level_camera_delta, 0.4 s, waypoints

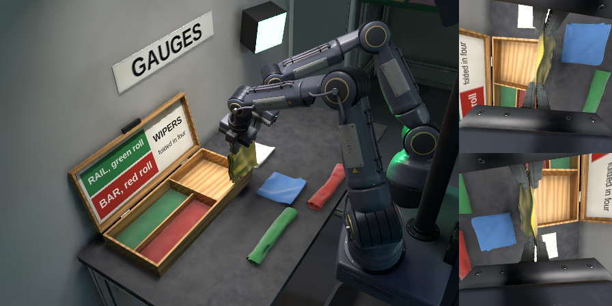R 21 846 1186, -30 95 6, -78 -28 56, 4. L -40 847 1101, -16 95 26, 81 27 -53, 3. Base. Camera 1068, -4 62 79, 100 7 0

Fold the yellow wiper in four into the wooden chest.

R501500502500500500496 L501500501500500500497 B500528500
